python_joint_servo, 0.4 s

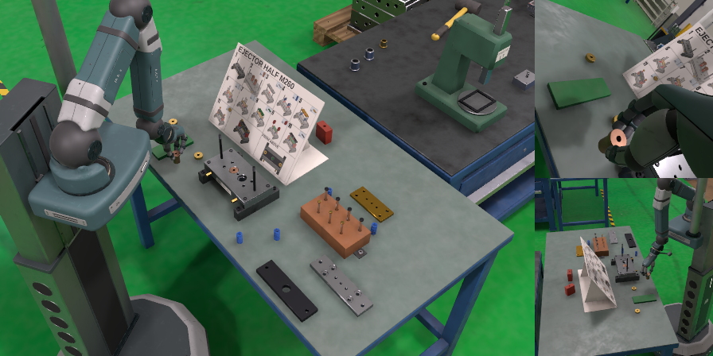R joints -83 49 139 -45 0, 89 381 99, 0 0 -100, 11 99 0, 20, tips 15 28 124, 24 63 125, 6 62 125. Torso joints 806. Base. Camera 809 -815 1411, -23 65 -72, 95 32 -1
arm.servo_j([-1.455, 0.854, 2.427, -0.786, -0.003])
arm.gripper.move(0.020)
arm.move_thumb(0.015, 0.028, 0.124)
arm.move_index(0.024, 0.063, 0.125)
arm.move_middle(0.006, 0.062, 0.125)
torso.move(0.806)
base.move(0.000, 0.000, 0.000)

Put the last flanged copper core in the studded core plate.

arm.servo_j([-1.336, 0.538, 2.493, -0.537, 0.000])
arm.gripper.move(0.004)
arm.move_thumb(0.016, 0.042, 0.120)
arm.move_index(0.023, 0.054, 0.123)
arm.move_middle(0.006, 0.057, 0.123)
